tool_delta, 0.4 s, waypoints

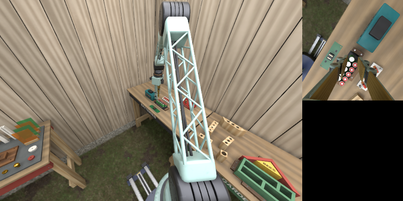R 67 637 924, 0 100 1, 45 -1 89, 36. Base. Camera 740, 0 60 80, 100 0 0

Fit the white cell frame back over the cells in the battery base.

R404597542501500551538 B500500500
